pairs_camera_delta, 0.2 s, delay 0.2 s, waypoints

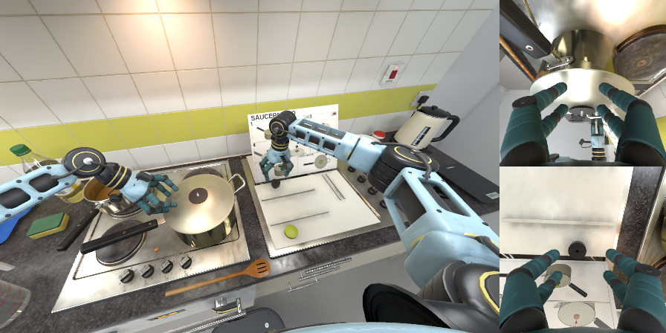R 103 25 672, 0 71 70, -96 20 -20, 64, tips 18 -40 131, 19 40 131, -19 40 131, -19 -40 131. L -253 101 524, 56 49 67, -22 -69 69, 44, tips 19 30 131, 19 -30 131, -19 -30 131, -19 30 131. Base. Camera 616, 0 -71 -71

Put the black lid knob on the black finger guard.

R: position x=+11 y=+15 z=+23 rotation rx=+0.8 ry=+0.6 rz=+0.8 thumb thumb_x=+0 thumb_y=-1 thumb_z=+0 index index_x=+0 index_y=+1 index_z=+0 middle middle_x=+0 middle_y=+1 middle_z=+0 | L: position x=-1 y=+1 z=+0 grip=+1 thumb thumb_x=+0 thumb_y=+0 thumb_z=+0 index index_x=+0 index_y=-1 index_z=+0 middle middle_x=+0 middle_y=+1 middle_z=+0 ring ring_x=+0 ring_y=+0 ring_z=+0 | base forward=+0 left=+0 turn_left=+0.0
